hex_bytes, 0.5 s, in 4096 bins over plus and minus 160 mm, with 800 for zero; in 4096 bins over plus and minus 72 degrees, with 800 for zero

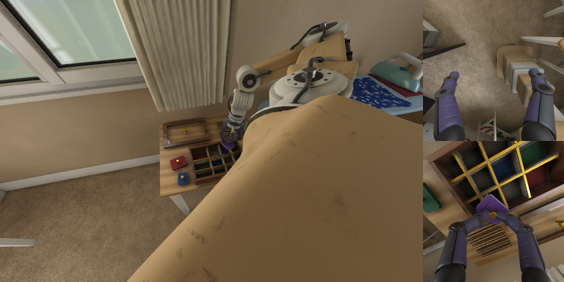R 82 549 406, -11 99 -2, -96 -10 25, 7, tips 0 -13 145, 0 10 145. L -419 335 -154, 0 100 0, 53 0 85, 126, tips 0 75 146, 0 -74 147. Base. Head -58 54. Camera 655, 0 81 59, 100 0 0

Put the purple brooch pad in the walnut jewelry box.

81E8228E07BE7E3A18FFF8008008008008008007FC7FD7FF800800800000800800800800800800800800800800800
